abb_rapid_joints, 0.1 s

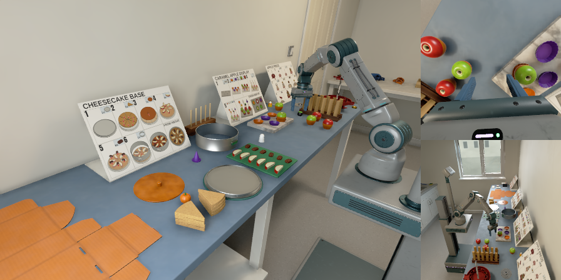R joints 12 40 -33 84 23 63 -9, 544 -315 96, 0 0 -100, 64 76 0, 70. Torso joints 481. Base. Camera 0 1135 544, 58 -70 -42, -76 -65 3
MoveAbsJ [11.7,39.7,-33.3,83.5,22.9,63.5,-9.0], vmax, fine, tool0;
g_MoveTo 69.7;
Set_torso [480.7];
Set_base [0.0,0.0,0.0];

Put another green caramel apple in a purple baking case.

MoveAbsJ [15.5,38.4,-34.1,86.2,22.9,62.4,-13.2], vmax, fine, tool0;
